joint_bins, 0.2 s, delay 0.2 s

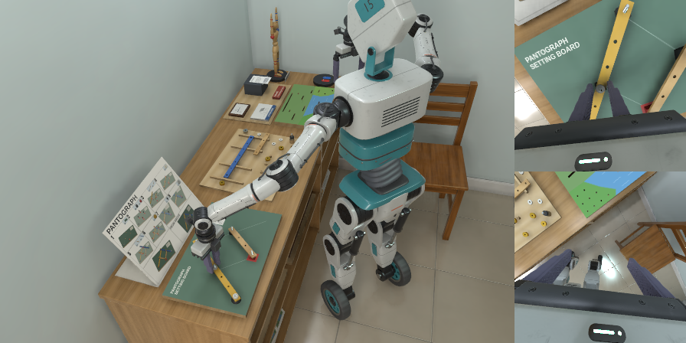R joints 109 37 -89 105 -72 98 -111, 417 -143 331, 0 0 -100, 0 -100 0, 128. L joints 97 123 -123 54 -76 66 -41, -26 778 52, 0 0 -100, 50 -87 0, 32. Torso joints 393. Base. Camera -998 996 1344, 69 -31 -66, -47 -88 -8

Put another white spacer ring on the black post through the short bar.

128 128 128 128 128 128 128 255 121 130 135 132 128 130 130 63 128 128 128 128
